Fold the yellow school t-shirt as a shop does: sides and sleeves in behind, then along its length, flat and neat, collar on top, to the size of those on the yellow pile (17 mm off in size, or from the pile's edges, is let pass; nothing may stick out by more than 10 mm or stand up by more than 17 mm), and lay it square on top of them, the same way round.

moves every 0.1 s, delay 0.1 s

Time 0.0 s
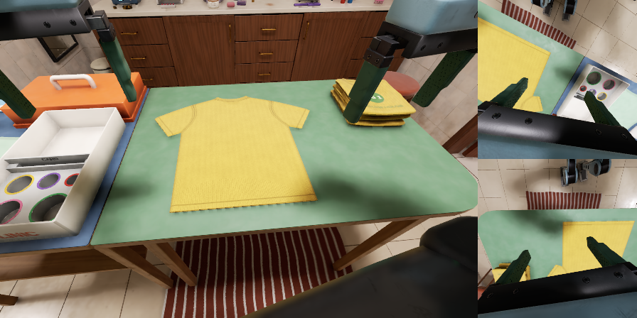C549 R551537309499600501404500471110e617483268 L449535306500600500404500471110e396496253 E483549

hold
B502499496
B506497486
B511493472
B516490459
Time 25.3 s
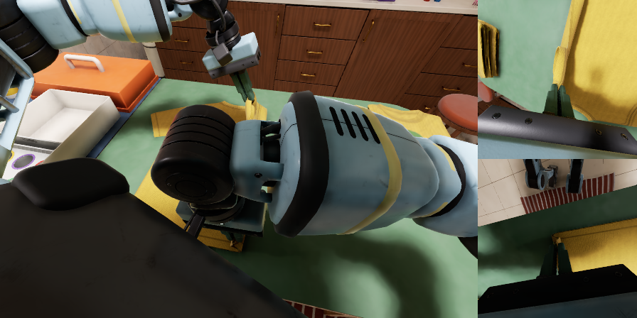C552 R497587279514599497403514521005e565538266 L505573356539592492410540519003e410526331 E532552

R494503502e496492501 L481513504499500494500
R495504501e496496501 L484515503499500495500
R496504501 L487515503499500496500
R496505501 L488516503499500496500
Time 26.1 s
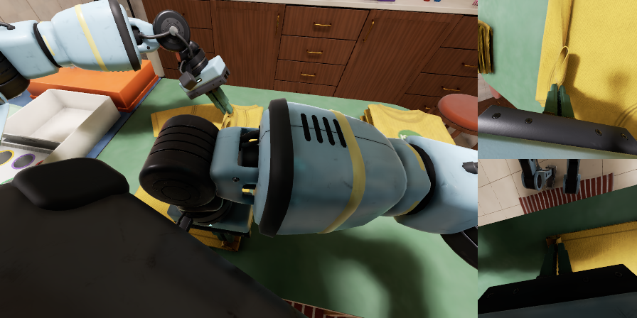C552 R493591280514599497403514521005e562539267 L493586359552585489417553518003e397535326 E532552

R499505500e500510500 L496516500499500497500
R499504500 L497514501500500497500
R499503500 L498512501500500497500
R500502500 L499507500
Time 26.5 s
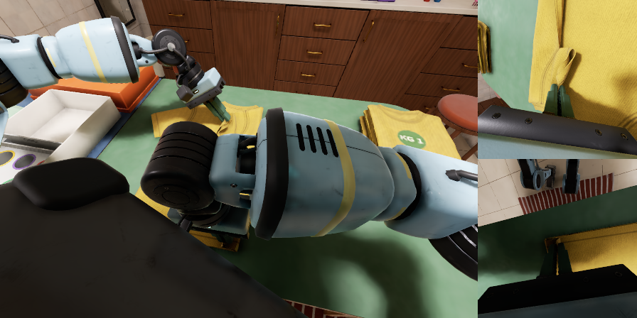C552 R493593280514599497403514521005e561542267 L491592359556582488420558517003e395538325 E532552

L500503500500499499500
hold
hold
R498500500500500501508 L502499500500501500510
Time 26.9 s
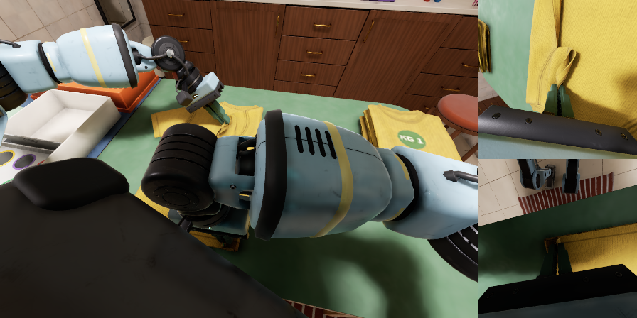C552 R493593280514599497403514521005e561542267 L491593359558581488421559517003e395538325 E532552

R497500501500500503517e502495500 L503497499500501500519
R496500501501500504500 L503496499
R496500501501500504500 L500497500500500501500
R493500501501500505500 L495498501501500506500e502492501
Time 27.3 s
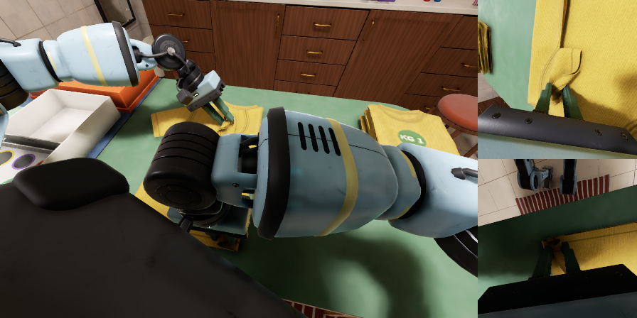C552 R492593280510599498403510521022e562541267 L492592359557581488421559517022e395538325 E532552

R490500502502500506500 L489499503502499511500
R488500502502500508500 L486499503503500513500
R487501503501500509500 L483501503503500513500
R487500503502500509500 L482500504502500513500
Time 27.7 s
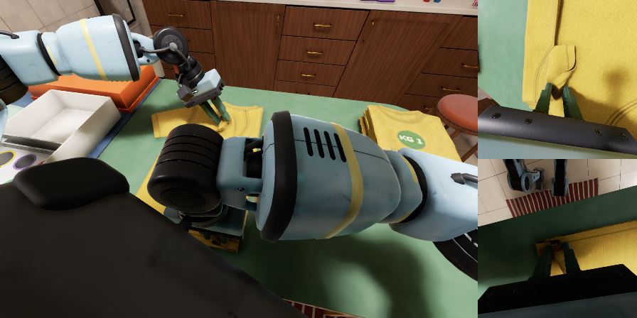C552 R487593281499600500402499521022e563544266 L487592360544589491413545519022e397535326 E532552

R487499503502500509500 L481498504502500513503
R489495502502500508500 L482494503503500514500
R493490502501500507508 L485489503503500514505
R498485501501500505500 L490480502503500513500
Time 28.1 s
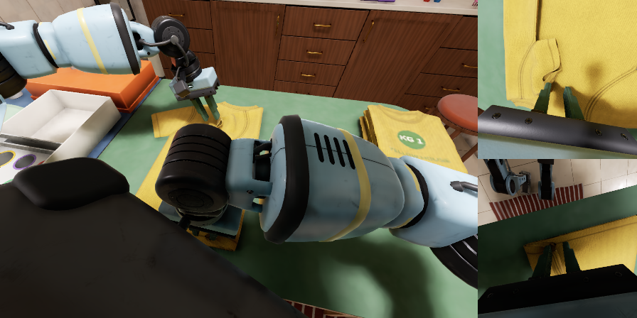C552 R482592282487599503403487521025e565546266 L479590362525597495405525520030e399532327 E532552

R504481501501500503506 L494472501502500513510e515481505
R511481501 L499466499502500514500
R518484501 L503463499503500513500
R525488499 L506465499502500508500
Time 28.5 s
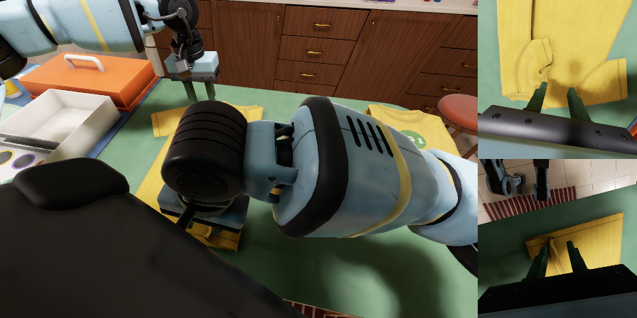C552 R485583282483598504404483521036e570543264 L477577362505600499402505521040e406522329 E532552

R529493498 L505472499
R519497498 L502484499
L500495500
hold
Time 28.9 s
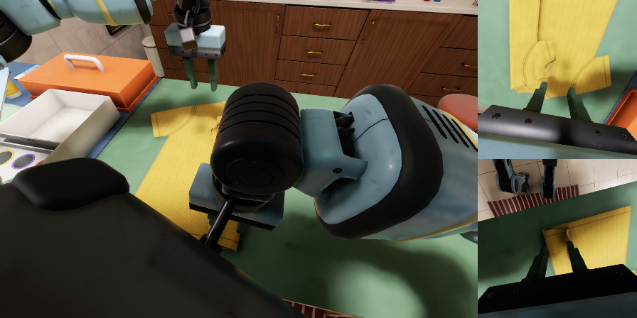C552 R494581282483598504404482521036e577543262 L478567362500600500402500521040e408519329 E532552

hold
R509499499499502499500 L503502494500503500500
R519497498499504498500e513494494 L505502487500505500500
R524497498499505498500e519494491 L505502483500506500500
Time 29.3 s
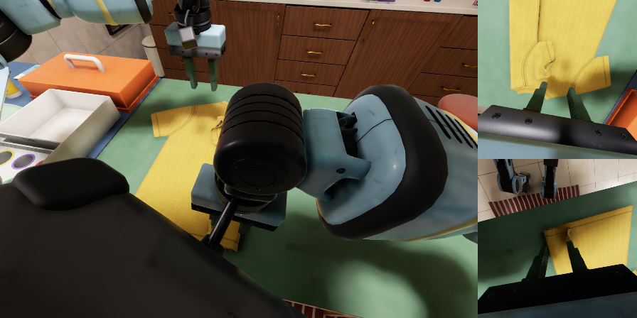C552 R497580281484599503404484523036e580542260 L479567360500600500403500524040e408519329 E532552

R525497498499505498500 L505503481500506500500
R527497499499506498500 L506504479499507500500
R530496500499507497500 L508504478499508500500
R532496501499507497500 L509504477500509500500
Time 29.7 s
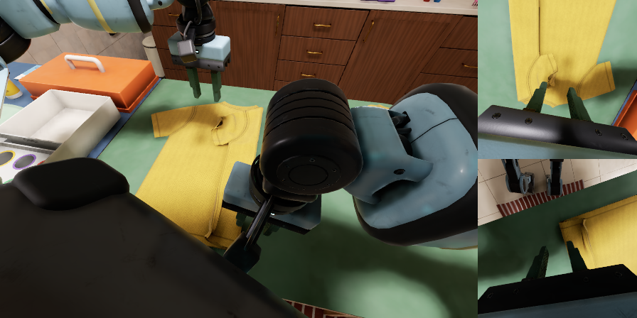C552 R509579281487599504406487531036e589541256 L482569351500600500406500533040e408520329 E532552

R533495502498507496500 L509504475500509500500
R534495505498508496500 L510504473500510500500
R535496507498508496500 L511505473500510500497e506495501
R536496508498508496500 L512505472500510500500
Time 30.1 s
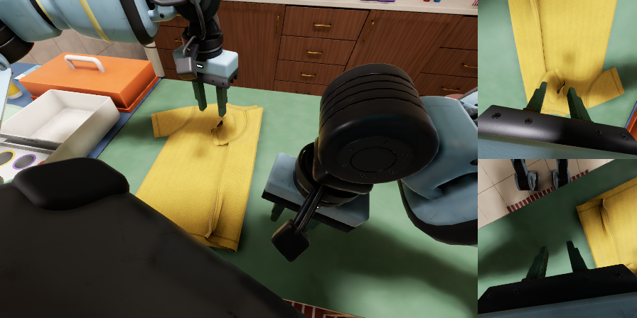C552 R523577282493600502410493542036e597539249 L486571340500600500412500547040e410519330 E532552

R536495509499509496500 L513504471499511500500
R535495510499510496500e515488486 L514505471499511500500
R534495512498510497503e514481486 L514506471500510500500
R534495515499510498500e512484487 L515505470500510500500
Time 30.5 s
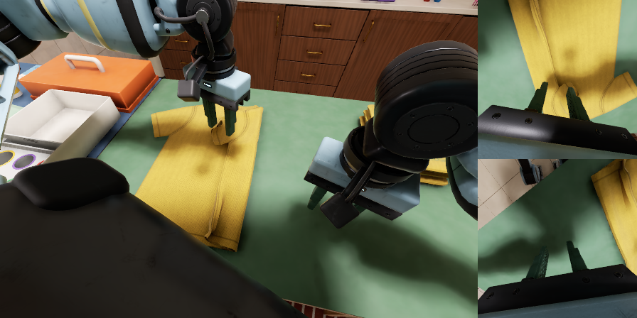C552 R539575286499600500416499555038e604534243 L492573327500600500420500561037e415518331 E532552

R534494519500510499500e509490489 L516505470500510500500
R533494523500510499500 L516505471500510500500
R532496526500511500500 L516506471499510500500
R530497528500510500500 L516506472499510500500
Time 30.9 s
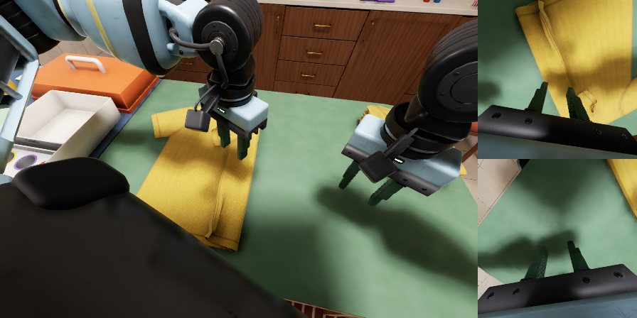C552 R554573295500600499426500567039e607532240 L499576314500600500431499572037e425518333 E532552

R529495529501510499500 L516504473500510500500
R526497529501510499500 L516505473500509500500
R524499529500510500500 L516505474500509499500e526497500
R521500528500510500500 L516504476500509499500e525496499
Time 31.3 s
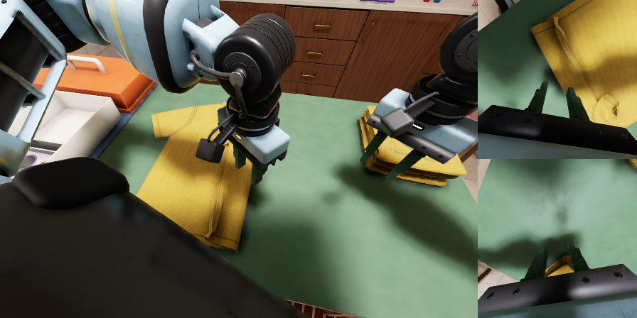C552 R567572308500600500438500578039e604531243 L506578302500600500442500582037e437516334 E532552

R519499526501510499500 L516504477499508500500e527497498
R517499525501510499500 L515504479499507500500
R515500525501509500500e486494512 L514504481500507500500
R513500524501508500500 L513503482500507500500
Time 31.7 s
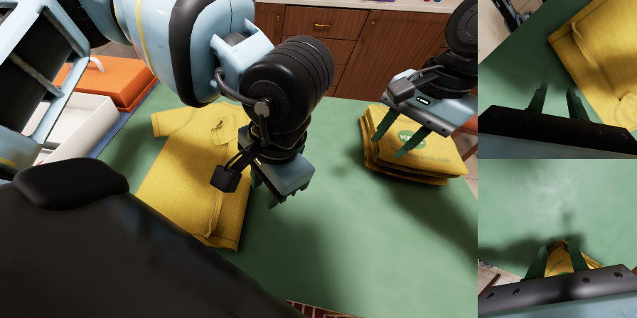C552 R575571319500600499450500587039e598529248 L512579292500600500453500588037e449515333 E532552

R512499522501508499500 L512503483500506500500
R510501520500507499500 L511503486500505500500
R508500517500505500500 L509502489500504500500
R504500510501503500500 L505501493
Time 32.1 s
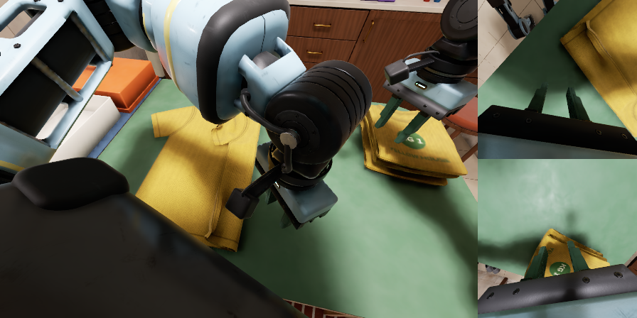C552 R580571329500600499460501592039e590529254 L517581285500600500460500592037e457515331 E532552

L502501497500501499500
hold
R500500500
B500500501
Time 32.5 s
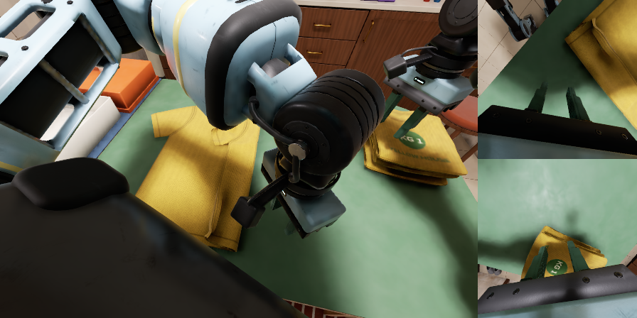C552 R581571330500600500462500592039e590529254 L518581283500600500462500592037e458515331 E532552

B500499507
B500498518
B501496531
B502494544
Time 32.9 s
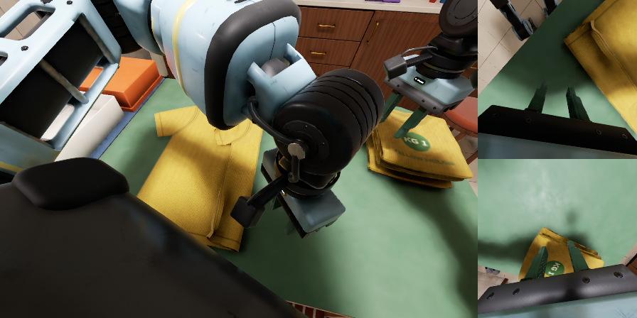C552 R581571330500600500462500592039e590529256 L518581283500600500462500592037e456515330 E532552

B502493554
B503492562
B503491568
B503491573
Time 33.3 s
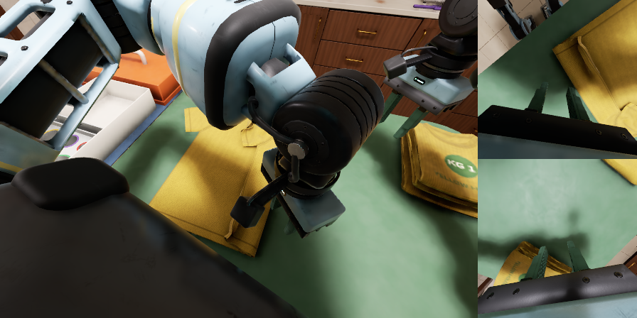C552 R581571330500600500462500592039e589529257 L518581284500600500462500592037e455515330 E532552

B503491574
B503491573
B503491569
B503492564
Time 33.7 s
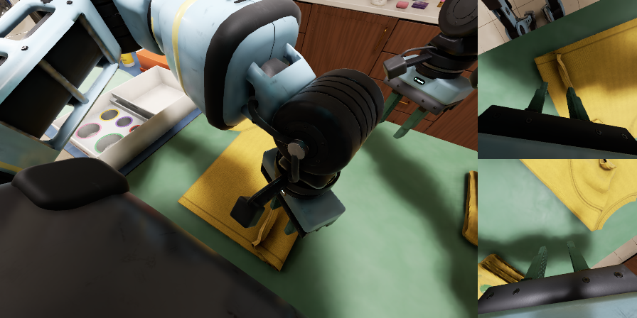C552 R581571330500600500462500592039e589528257 L518581283500600500462500592037e455515330 E532552

B502493556
B502494546
B501495535
R500500500500500500500 B501497522
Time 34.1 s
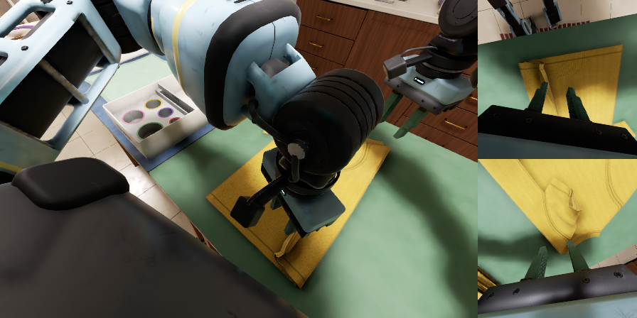C552 R581571330500600500462500592039e590528255 L518581283500600500462500592037e457516331 E532552

B501499510
B502500510
B505500522
B508500539
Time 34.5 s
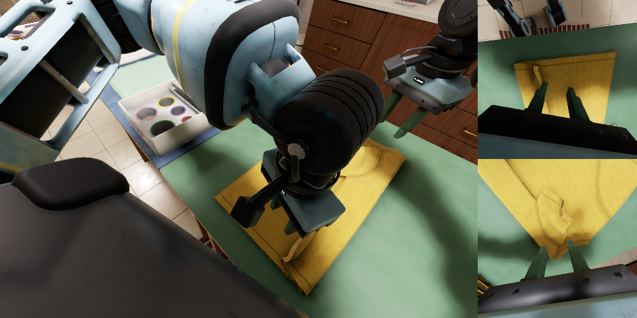C552 R581571330500600500462500592039e590529255 L518581284500600500462500592037e458516331 E532552

R500501501 B511500553
L499500501 B514500562
B515500565
B514500562
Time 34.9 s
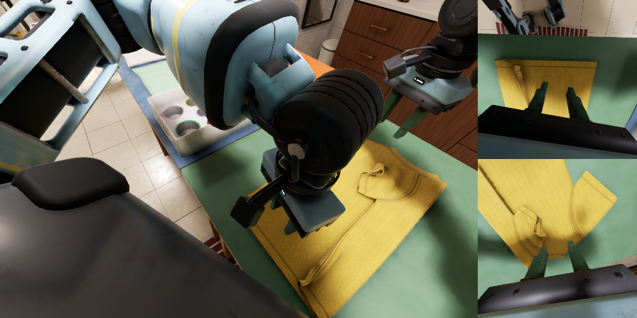C552 R581571330500600500462500592039e589529258 L518581284500600500462500592037e455515331 E532552

B512500554
B509500542
B505500527
hold
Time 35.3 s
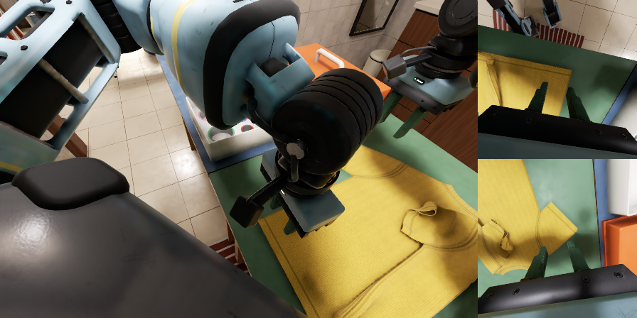C552 R581571330500600500462500592039e590528254 L518581283500600500462500592037e458515331 E532552

hold
hold
hold
hold
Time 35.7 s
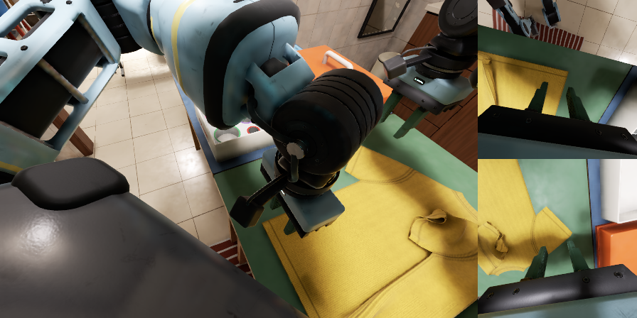C552 R581571330500600500462500592039e590529254 L518581284500600500462500592037e458515331 E532552

R503502493
R507504484500500500495
R510505479
R511506477500500500495
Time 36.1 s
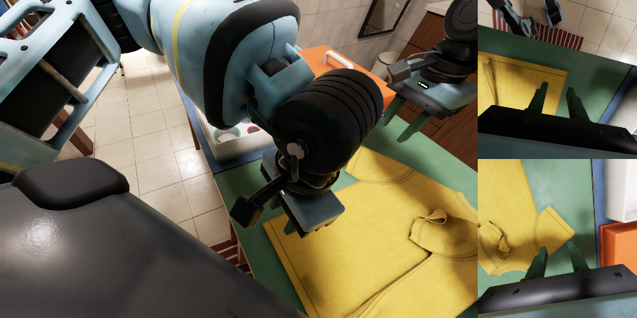C552 R583572326500600500462500592034e597530249 L518581284500600500462500592037e458515331 E532552

R512507474
R513508471499500500496
R514508469
R514508468500500501495e525504469
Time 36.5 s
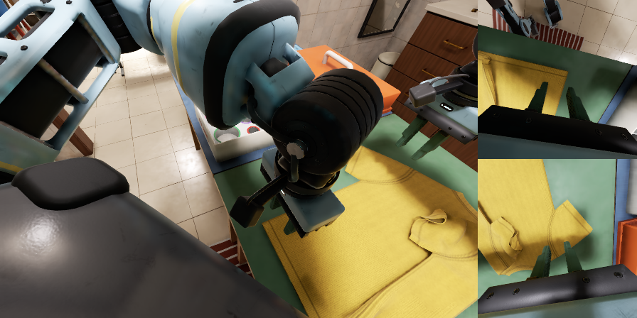C552 R588576314501600500462500592026e608533238 L518581284500600500462500592037e458515331 E532552

R515509466
R516509464499500500496
R516509464
R516508464499500500495
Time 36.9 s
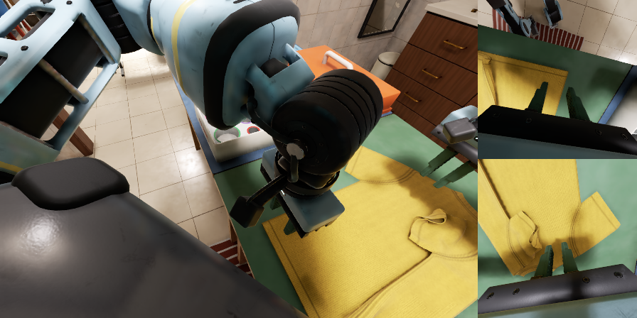C552 R595580299500600500462500593017e618536223 L518581284500600500462500592037e458516331 E532552

R516508463
R516507463500501501497
R514507467e511501466
R512509472
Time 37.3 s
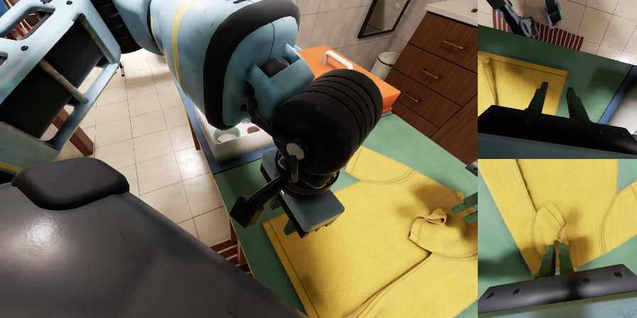C552 R602583282500600501463499593009e624538207 L518581284500600500462500592037e458515331 E532552

R509512480
R506516486
R504519491
R502519493
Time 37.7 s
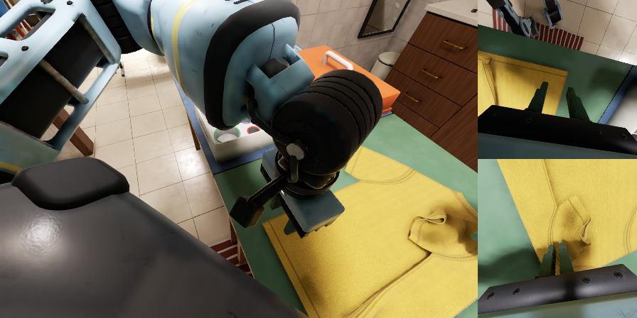C552 R606589274500600500463500593009e626541199 L518581284500600500462500592037e458516331 E532552

R501515496
R500509499
R500506501
R500504501
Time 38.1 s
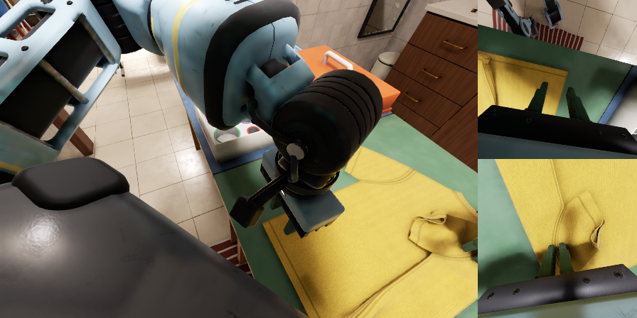C552 R606595273500600500463500593009e626543198 L518581284500600500462500592037e458516331 E532552

R500502500500499500497
R500501500
R500501500500500500507
hold
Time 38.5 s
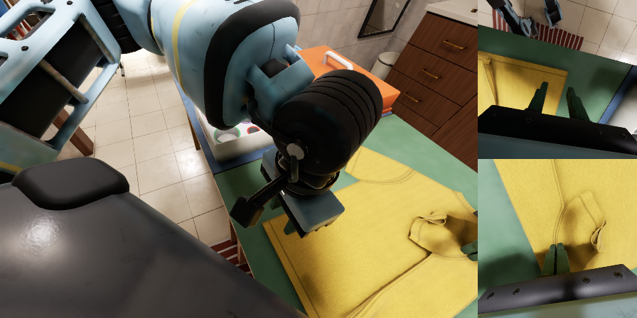C552 R606596273500600500462500593002e626543198 L518581284500600500462500592037e458516331 E532552

R500500500
R500500500500500500497
hold
R500500500500500500507
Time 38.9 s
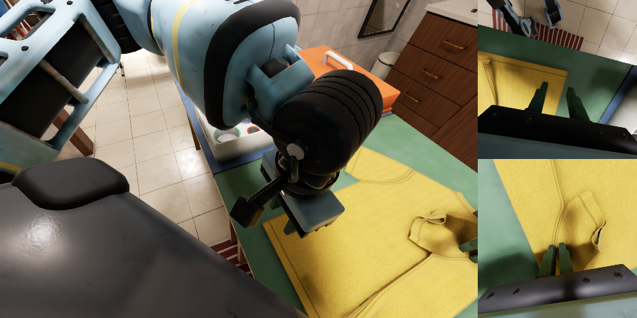C552 R606596273500600500462500593002e626543198 L518581284500600500462500592037e458516331 E532552

hold
hold
hold
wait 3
R499499504
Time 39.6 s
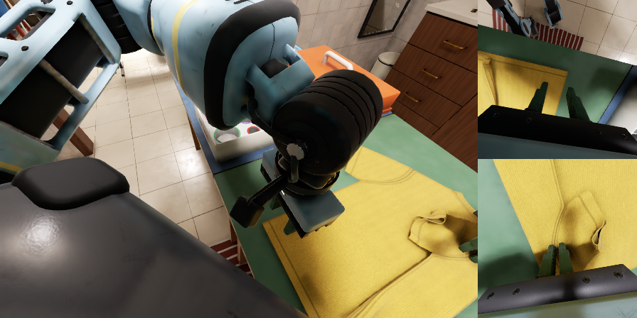C552 R606596273500600500462500593008e626543198 L518581284500600500462500592037e458516331 E532552

R497498508
R495498511
R494499513
R494500515
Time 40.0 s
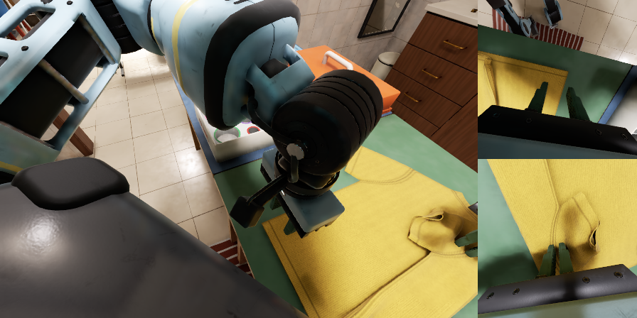C552 R604595277500600500462500593008e625543203 L518581284500600500462500592037e458516331 E532552

R494500516
R494500516
R494500516e496497515
R494500516
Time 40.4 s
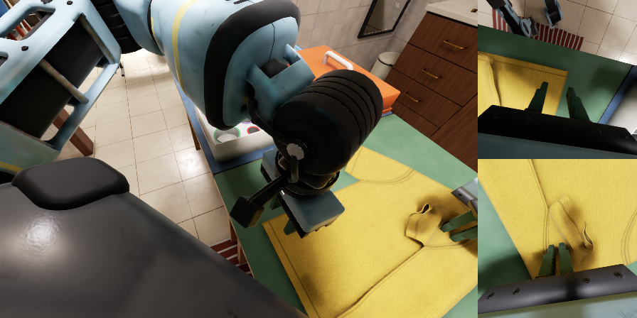C552 R602595284500600500462500593008e623543210 L518581284500600500462500592037e458516331 E532552

R494500515
R493500515
R493500516
R494500516
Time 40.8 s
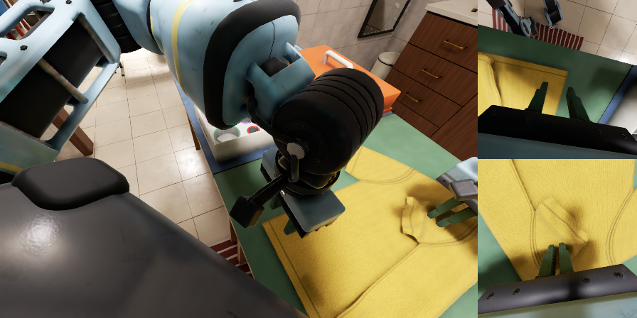C552 R599595290500600500462500593008e621543217 L518581283500600500462500592037e458515331 E532552

R494500515
R493500515
R493500516
R494500516 L500502500
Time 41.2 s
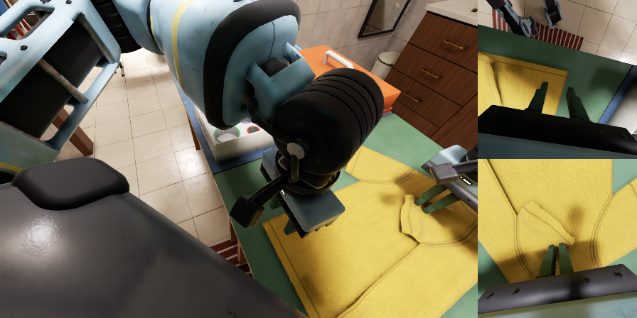C552 R596595297500600500462500593008e618543224 L518581283500600500462500592037e458515331 E532552

R494499516 L500504500
R493495518 L500505500
R492491519500500499504 L500505500
R492490517 L500506500
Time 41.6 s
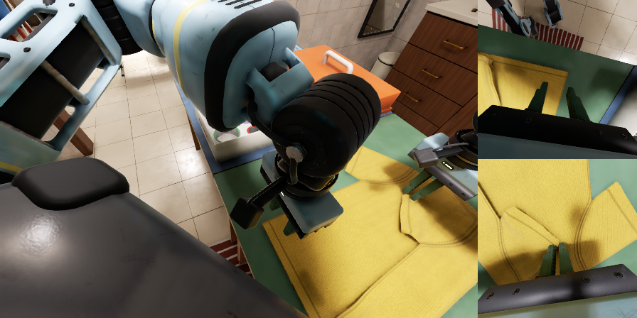C552 R593593305500600500462500593010e613542232 L518583284500600500462500592037e458517331 E532552

R493492515500500500507 L500507500
R493494516e489493515 L500507500
R491494519500500500507 L500508500
R489495522 L500508500
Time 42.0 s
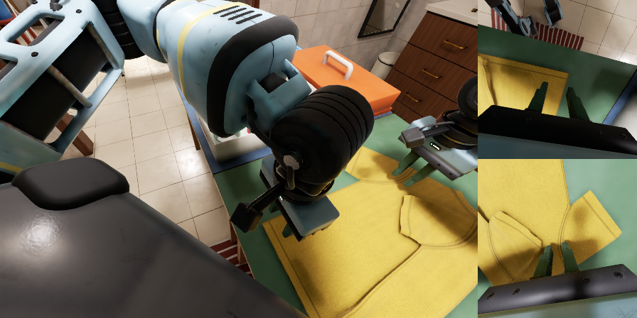C552 R590590312500600499462501593026e608539239 L518586284500600500462500592037e459518332 E532552

R489497523501500500507 L500508500
R490499523 L500507500500501500500
R490501522500500500504 L500507500
R490504521 L500506500
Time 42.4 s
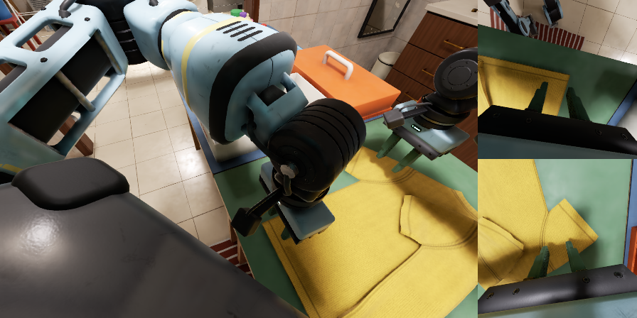C552 R585589322500600500462500593037e599539248 L518589283500600500463500593037e459521332 E532552

R490506520501500499503 L500506501
R492507517 L500505500
R494507513 L500504500
R497504507500500500500
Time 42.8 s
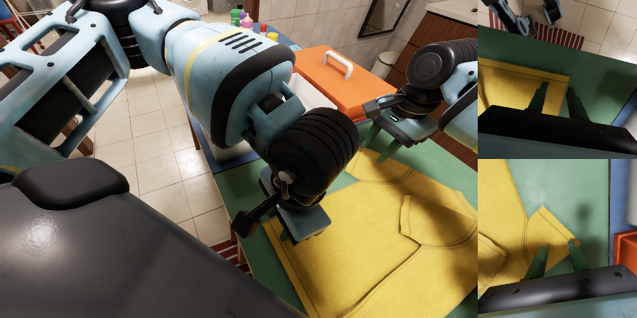C552 R581591330500600500462500593040e591540254 L518592284500600500463500593037e459522332 E532552

hold
hold
hold
hold
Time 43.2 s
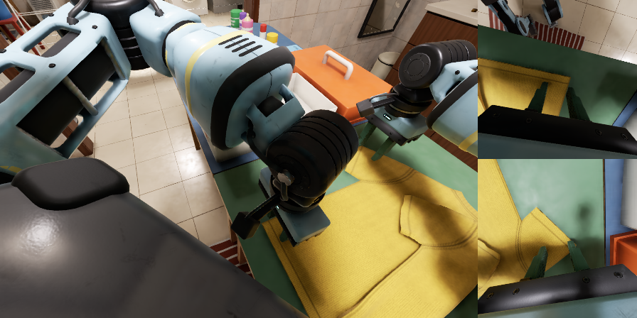C552 R581592332500600500462500593040e590540255 L518592284500600500463500593037e459522332 E532552

hold
E493501
E471503
E440506
E407509
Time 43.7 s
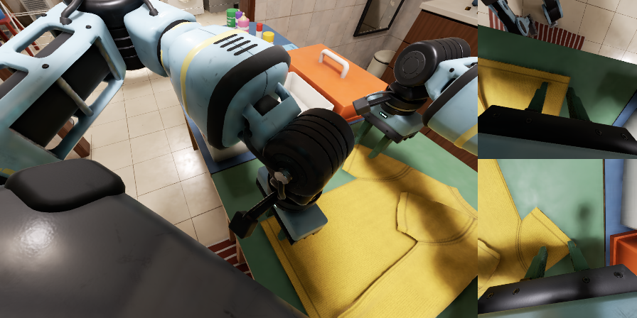C552 R574592337500600500456500590040e588540261 L515592285500600500457500590037e453522329 E528552

E380512
E363513
E359514
E369513
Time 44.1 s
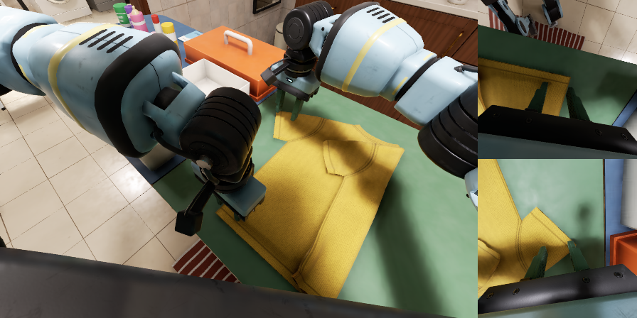C555 R512591361500600500418500557040e562539302 L487591287500600500418500557037e411521295 E499555

E390511
E422507
hold
hold
